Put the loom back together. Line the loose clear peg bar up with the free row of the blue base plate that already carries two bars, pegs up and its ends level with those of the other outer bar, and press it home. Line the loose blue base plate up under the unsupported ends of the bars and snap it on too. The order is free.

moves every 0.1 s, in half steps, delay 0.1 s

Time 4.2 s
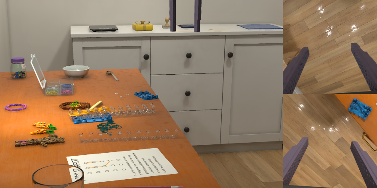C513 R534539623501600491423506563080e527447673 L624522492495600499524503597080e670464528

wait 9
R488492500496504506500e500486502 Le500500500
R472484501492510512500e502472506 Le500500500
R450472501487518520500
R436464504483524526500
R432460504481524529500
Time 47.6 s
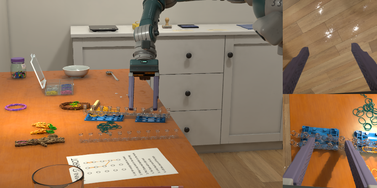C513 R501587566498579438400502506056e518511649 L624586492495600499524503597080e670528528

R504512502500500500500
R506516502
R506520502
R506522502
R506524502
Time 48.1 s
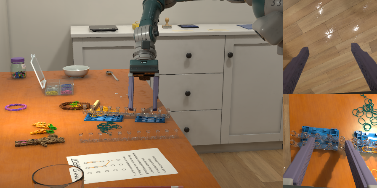C513 R501587566498578438400501506056e518511649 L623586492495600499524503597080e670528528

hold
hold
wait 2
R508526504
R508530506
hold
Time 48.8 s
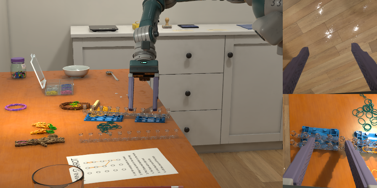C513 R501587566498578437400502506056e518512649 L623586492494600499524503597080e670528528

hold
hold
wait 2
R508532506
R508534508
hold
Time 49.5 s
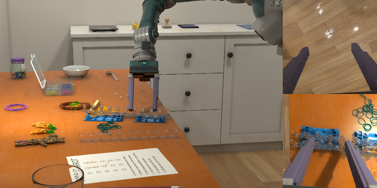C513 R501588566497577437400502506057e518512649 L623586492494600499524503597080e670528528

hold
hold
R510528508
R510532508
hold
hold
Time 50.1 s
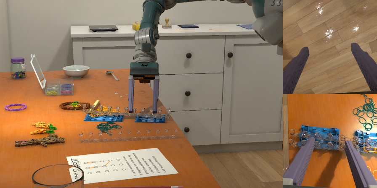C513 R501589566497577436400501506056e518512648 L623586492494600499524503597080e670528528

R506518504504500498500
R500508502500500500500
R500506500
hold
R500506500
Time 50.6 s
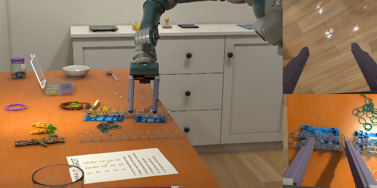C513 R501589566497577436400500506056e518513649 L624586492495600499524503597080e670528528

hold
hold
R500500500
hold
hold
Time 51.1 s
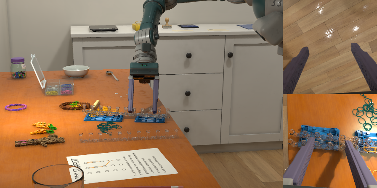C513 R501589566497577436400500506056e518512649 L623586492495600499524503597080e670528528

hold
R500500500500500500510
R500500500500500500503
hold
hold
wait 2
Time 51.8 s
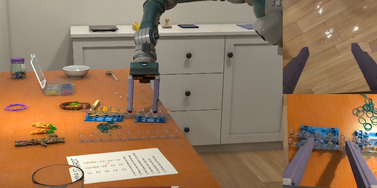C513 R501589566497577436400500506059e518512648 L624586492495600499524503597080e670528528

hold
hold
hold
hold
hold
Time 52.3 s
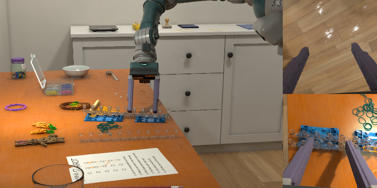C513 R501589566497577436400500506059e518512648 L624586492495600499524503597080e670528528

hold
hold
R500488500
R500474500
R490460498
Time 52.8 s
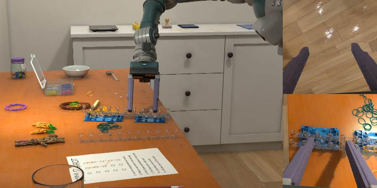C513 R501587566497577436400500506059e518512649 L624586492495600499524503597080e670528528

R478458499500502500500
R458470497
R444488498500502500500
R436498496498502500500
R432500498498504500500
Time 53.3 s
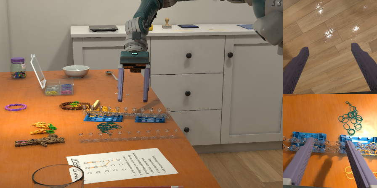C513 R492580566496577436400501507059e518511649 L624586492495600499524503597080e670528528

R434502498
R442502498500504502500
R458506497
R474508499
R486508500
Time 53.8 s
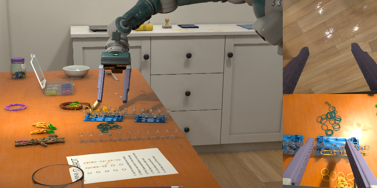C513 R479581565494577436400500509059e518515642 L624586492495600499524503597080e670528528

hold
hold
hold
hold
hold
hold
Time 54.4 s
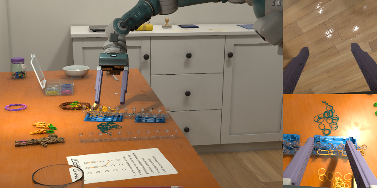C513 R478582565494577436400500510059e518516640 L624586492495600499524503597080e670528528

hold
hold
hold
hold
hold
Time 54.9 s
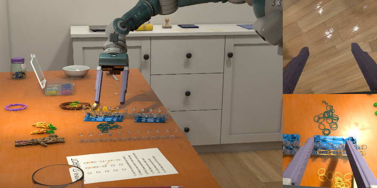C513 R478582565494577436400500510059e518516640 L624586492495600499524503597080e670528528

hold
hold
hold
hold
R498506496496498502500
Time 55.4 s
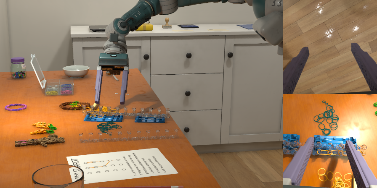C513 R478582565494577436400500510059e518516640 L624586492495600499524503597080e670528528

R496510492492494504500
R498514494
R500514496
R500512500500500502500
R500510500
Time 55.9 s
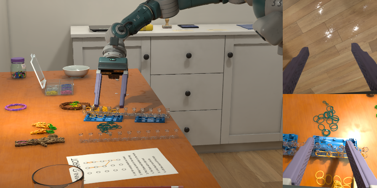C513 R478584564494574433400498507059e519519639 L624586492495600499524503597080e670528528

hold
hold
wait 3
R500500500500500500488
hold
hold
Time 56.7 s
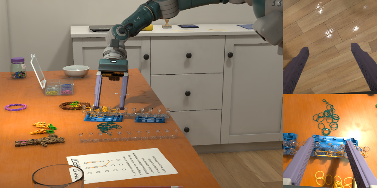C513 R478585564493574433400498507059e519519639 L624586492495600499524503597080e670528528

hold
hold
hold
hold
hold
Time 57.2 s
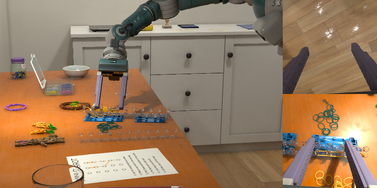C513 R478585564494574433400498507056e519519639 L624586492495600499524503597080e670528528

R500500496506498500500
R500498492514498500500
R500498490518496499500
R498498492518496499500
R498500496512498500500
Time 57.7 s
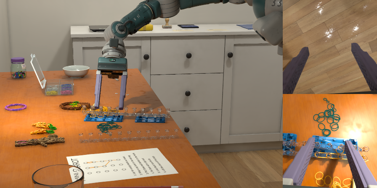C513 R478585563495580440400498505056e519518635 L624586492495600499524503597080e670528528

hold
R500500500502500500500
hold
R500500498
hold
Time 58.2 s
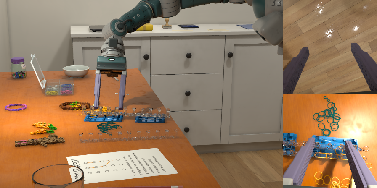C513 R478585562496582443400497504056e519517631 L624586492495600499524503597080e670528528

hold
hold
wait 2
R500500498500498500500
hold
hold
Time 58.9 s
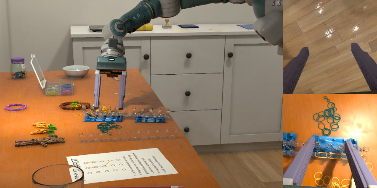C513 R478585562496582443400497504056e520517631 L624586492495600499524503597080e670528528

hold
hold
R500502498
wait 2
R500500500500500502500
hold
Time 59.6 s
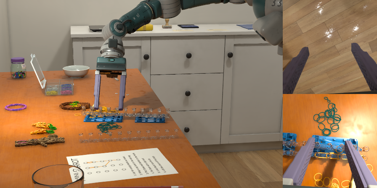C513 R478585561496582443400497503056e520518630 L624586492495600499524503597080e670528528

hold
hold
R500500500502498500500
R500500498502498498500
hold
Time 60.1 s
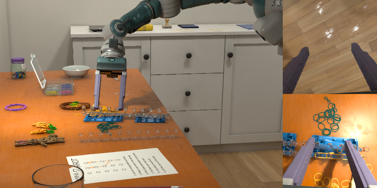C513 R478585561496582443400497503056e520518630 L624586492495600499524503597080e670528528

hold
hold
hold
hold
hold
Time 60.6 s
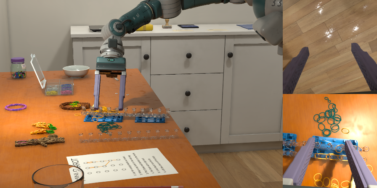C513 R478585561497583444400498502056e520518629 L624586492495600499524503597080e670528528

hold
hold
hold
R500500502498500500500
hold
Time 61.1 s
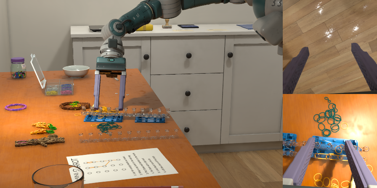C513 R478585561497583444400498502056e520518629 L624586492495600499524503597080e670528528

R498502502
R498504500500500498500
R500504500
R500504500500500496500
R500502500
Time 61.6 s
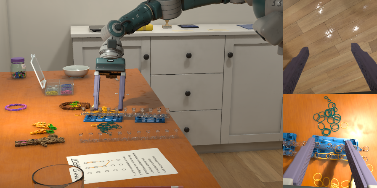C513 R478586561498582443400499502056e520519628 L624586492495600499524503597080e670528528

hold
hold
hold
hold
hold
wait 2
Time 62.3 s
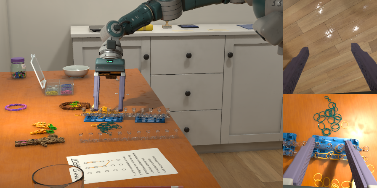C513 R478586561498582443400500502056e521519627 L624586492495600499524503597080e670528528

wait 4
R500502500
hold
R498504500
hold
hold
R500502500
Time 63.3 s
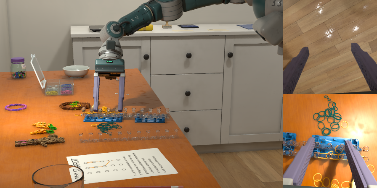C513 R477587561499582443400500502056e521520626 L624586492495600499524503597080e670528528

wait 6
R500508500
R502512500
R504516500
R504520502502500500500
R504522502
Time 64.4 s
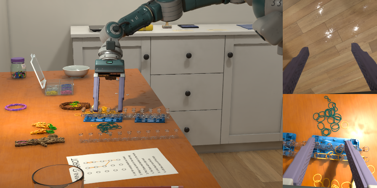C513 R477587561499582442400500502056e521520627 L623586492495600499524503597080e670528528

hold
hold
hold
R502512502502500500500
R500506500500500500500
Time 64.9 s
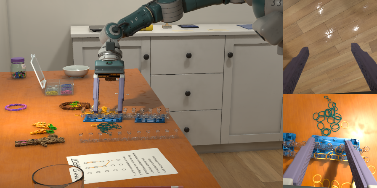C513 R477587561499581442400501502056e522521626 L623586492495600499524503597080e670528528

R500504500
hold
hold
hold
R500500500500500500500
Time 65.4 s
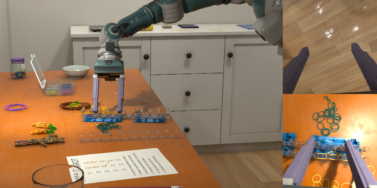C513 R477587561499581442400501502056e522521625 L623586492495600499524503597080e670528528

hold
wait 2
R502500500500500500510
R502500500500500500503
hold
hold
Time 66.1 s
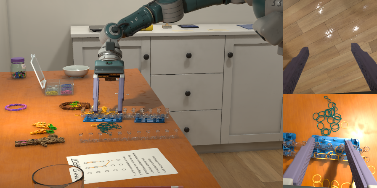C513 R477587561499581442400501502056e522521625 L624586492495600499524503597080e670528528

hold
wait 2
R500486500
R504472500
R518470503
R538480507
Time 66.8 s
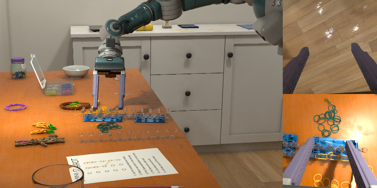C513 R478584561499581442400501502059e521519627 L624586492495600499524503597080e670528528

R558490508498500500500
R570496510496500500500
R576500510496500500500
R578500510496500500500
R576500510
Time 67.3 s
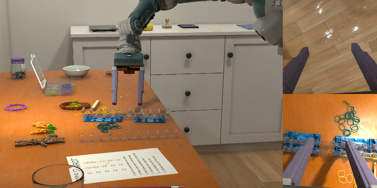C513 R492582563498580440400499503059e518512643 L624586492495600499524502597080e670528528

R572500510496500498500
R560502508
R540508505
R522510501
R510508500
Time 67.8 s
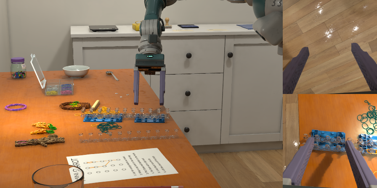C513 R506583565498579438400500503059e518509650 L624586492495600499524503597080e670528528

hold
hold
hold
R500508500
R500516500
R500518500
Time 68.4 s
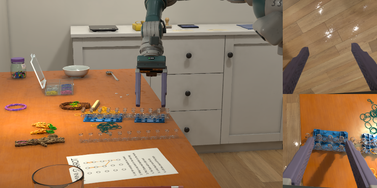C513 R507584565498579439400500503059e518510650 L624586492495600499524503597080e670528528

R500514500
hold
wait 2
R500500500500500500488
hold
hold
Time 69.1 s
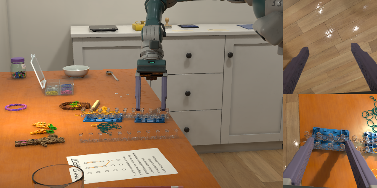C513 R507587565498579439400500503059e518511649 L624586492495600499524503597080e670528528

hold
hold
hold
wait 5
R500504500
R500508502
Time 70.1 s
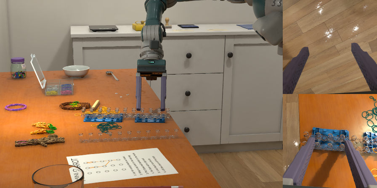C513 R507587565498579439400500503056e518511649 L624586492495600499524503597080e670528528

R502512502
R504514504
R504518504
R504522504
hold
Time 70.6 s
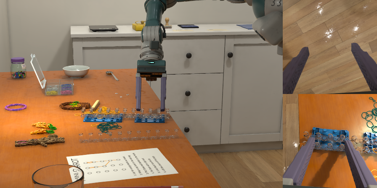C513 R506587565498578437400500503056e518511649 L623586492495600499524503597080e670528528

hold
hold
R506526506
R506530508
hold
R508526508
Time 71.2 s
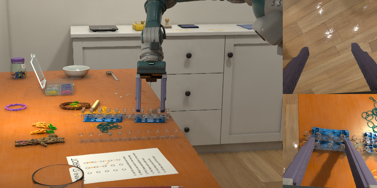C513 R506588565498577437400500503056e518512649 L623586492495600499524503597080e670528528

hold
hold
hold
R508526508
R508530508
R508530508
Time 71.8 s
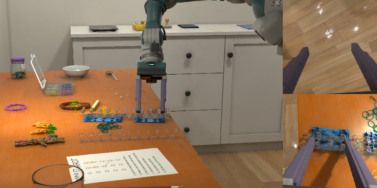C513 R506588565498577437400499503056e518512649 L623586492494600499524503597080e670528528

hold
hold
R504516504502500500500
R500508500500500500500
R500504500
hold
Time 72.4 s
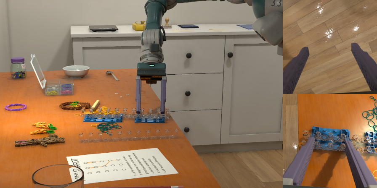C513 R506589565498577436400500503056e518512649 L623586492495600499524503597080e670528528

hold
hold
R500500500
hold
hold
hold
R500500500500500500510
R500500500500500500503
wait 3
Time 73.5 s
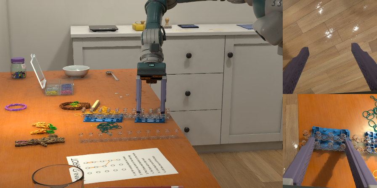C513 R507589565498577436400500503058e518512649 L624586492495600499524503597080e670528528

hold
hold
hold
hold
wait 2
R500482500
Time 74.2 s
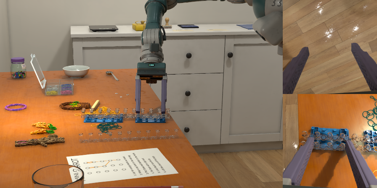C513 R507588565498577436400500503059e518512649 L624586492495600499524503597080e670528528

R500464494
R503452468498496500500
R506456436498492500500
R509472408498488500500
R511488394496486500500
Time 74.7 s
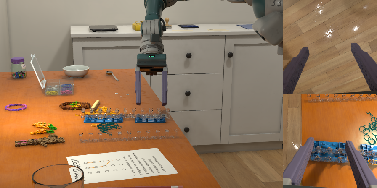C513 R507580557500577436400500500059e518510646 L624586492495600499524503597080e670528528

R511498388496484500500
R513498386496484500500
R511498392496486500500
R509502406496488500500
R506516438
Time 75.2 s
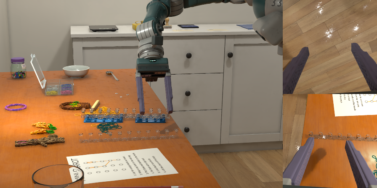C513 R510579531509575434401500487059e521516622 L624586492495600499524503597080e670528528

R505528466498496500500
R500524488
hold
hold
hold
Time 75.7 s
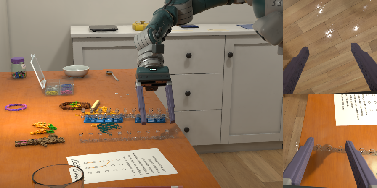C513 R511583524511574434401500484059e528521611 L624586492495600499524503597080e670528528

hold
R500510498
R500520498
R500524498
R500522500
R500518500
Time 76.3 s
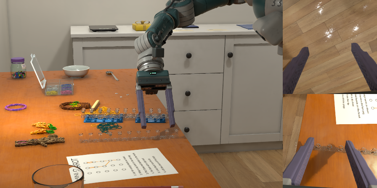C513 R511586524511574434401500484059e529523610 L624586492495600499524503597080e670528528

R500512500
R500506498
hold
hold
hold
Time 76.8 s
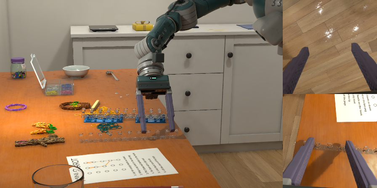C513 R511588524511574434401500484059e531525609 L624586492495600499524503597080e670528528

R498500502500500500488
hold
hold
hold
hold
hold
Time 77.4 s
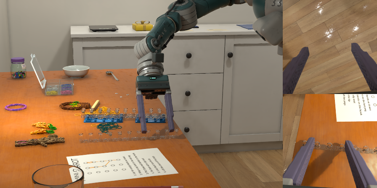C513 R511588524511574434401500484056e531525609 L624586492495600499524503597080e670528528

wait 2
R500478500
R498458506
R493458534500504502500
R490476566500510502500
R489492594500514500500
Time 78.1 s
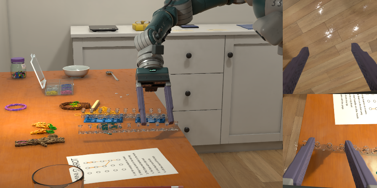C513 R510582526510574434401499485056e526521614 L624586492495600499524503597080e670528528

R487498606500514500500
R489500606500514500500e477464603
R491502592500512500500e488470586
R494508570500510498500e496482562
R495518542500506498500
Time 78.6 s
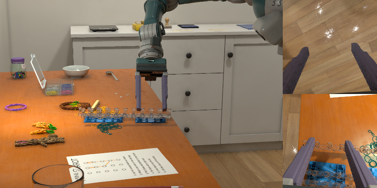C513 R507581549500574432400498497056e518512638 L624586492495600499524502597080e670528528

R499520520
hold
hold
R498502500
hold
